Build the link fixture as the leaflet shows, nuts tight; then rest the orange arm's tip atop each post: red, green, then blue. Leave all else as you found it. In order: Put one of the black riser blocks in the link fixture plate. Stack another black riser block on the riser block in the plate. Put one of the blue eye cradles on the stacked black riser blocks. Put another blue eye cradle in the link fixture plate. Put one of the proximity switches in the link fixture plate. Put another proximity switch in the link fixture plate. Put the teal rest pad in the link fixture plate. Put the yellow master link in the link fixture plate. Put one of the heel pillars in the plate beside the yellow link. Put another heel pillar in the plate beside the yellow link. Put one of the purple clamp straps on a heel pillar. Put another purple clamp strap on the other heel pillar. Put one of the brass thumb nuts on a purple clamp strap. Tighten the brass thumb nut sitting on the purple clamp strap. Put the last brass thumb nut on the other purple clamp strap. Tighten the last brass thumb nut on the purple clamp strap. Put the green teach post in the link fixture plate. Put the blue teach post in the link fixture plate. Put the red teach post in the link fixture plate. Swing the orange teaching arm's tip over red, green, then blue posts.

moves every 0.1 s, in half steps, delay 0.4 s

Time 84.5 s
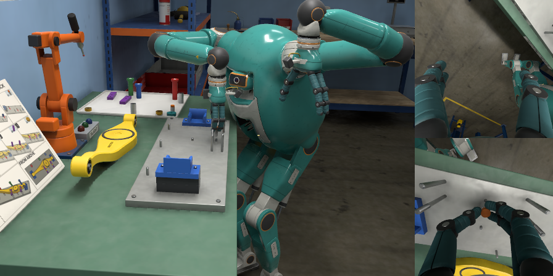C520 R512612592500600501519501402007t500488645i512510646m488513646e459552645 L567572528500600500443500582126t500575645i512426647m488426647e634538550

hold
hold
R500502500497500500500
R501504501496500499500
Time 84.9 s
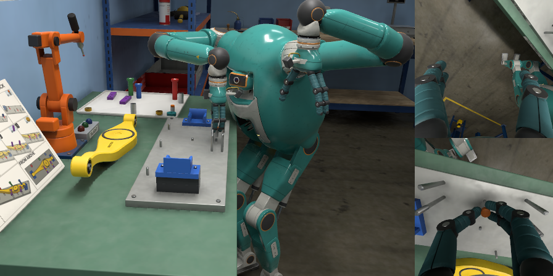C520 R512612592500600500519500402007t500488645i512510646m488513646e459552645 L567572528500600500443499582126t500575645i512426647m488426647e634538550

R503506503496500499500
R503508503493500499500
R500508503
R499510501
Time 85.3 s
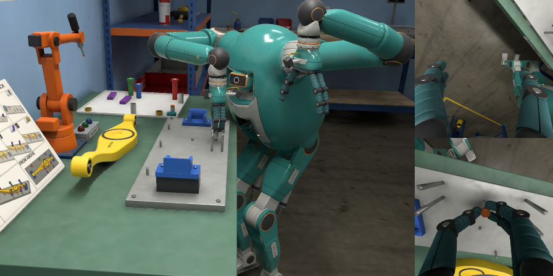C520 R512613591500600499519499402007t500488645i512510646m488513646e459552645 L567572528500600500443499582126t500575645i512426647m488426647e635538550

R500510500
R500510500
R500510500
R500512500
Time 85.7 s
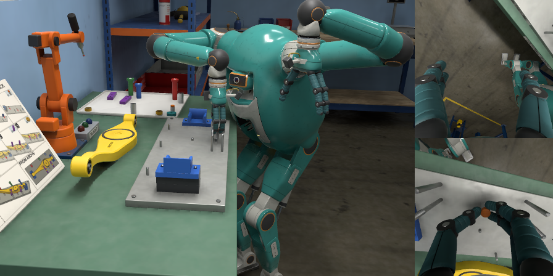C520 R512614592501600495519495402007t500488645i512510646m488513646e457553646 L567572528500600500443499582126t500575645i512426647m488426647e635538550

R500508500
R500506500t500510496
Rt500511495i500495498m500488495
Rt500513494i500494498m500487495
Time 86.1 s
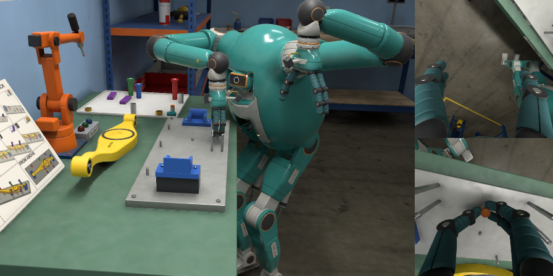C520 R512617592501600495519495402007t500488645i512510646m488513646e457555646 L567572528500600500443499582126t500575645i512426647m488426647e635538550

Ri500493498
Rt500507497i500497499m500493497
R499502499t500499500i500500499m500499500
Rt500498500i500502500m500501500
R500500500t500497500i500503500m500503500
R499490501t500497500i500504500m500504500
R500474500t500492500i500510501m500509500
R493454504499504499500t500492500i500512500m500509500
R479436516500512500500i500509501m500506501
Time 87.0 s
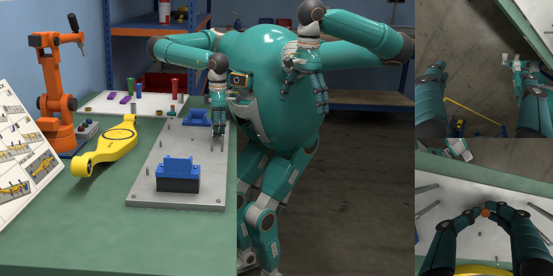C520 R512617592501600495519495402009t500486645i512510645m488514646e457555646 L567572528500600500443499582126t500575645i512426647m488426647e634538550

R458444535501524501500t500496500m500502500
R432470557501540501500e448476566
R417500570501548499500e438494585
R414522572501552499500e440508595
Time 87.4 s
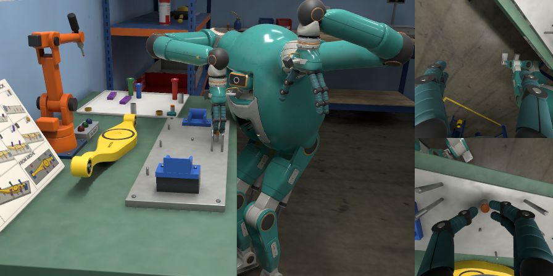C520 R512612592501600495518494402024t500479645i512519646m488521646e456552647 L567572528500600500443499582126t500575645i512426647m488426647e634538550

R429528559503542500500
R451520539503528500500
R474514522503516500500
R489504509501506501500
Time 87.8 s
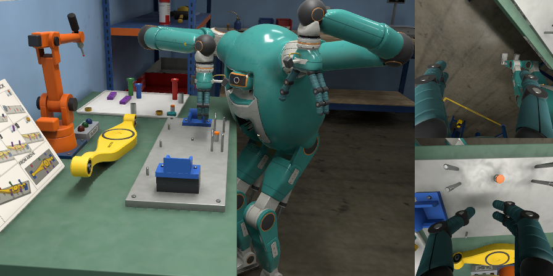C520 R498604604500600495491495401031t500475645i512524646m488523646e446548661 L567572528500600500443499582126t500575645i512426647m488426647e635538550

hold
hold
hold
B500501499
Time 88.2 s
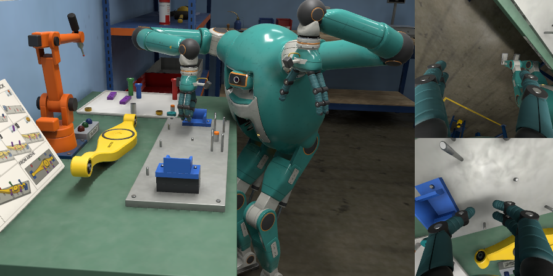C520 R487609613500600496467496406031t500475645i512524646m488523646e439550674 L567572528500600500443499582126t500575645i512426647m488426647e635538550

B500503497
B501507493
B501510489
B501514486
B501517483
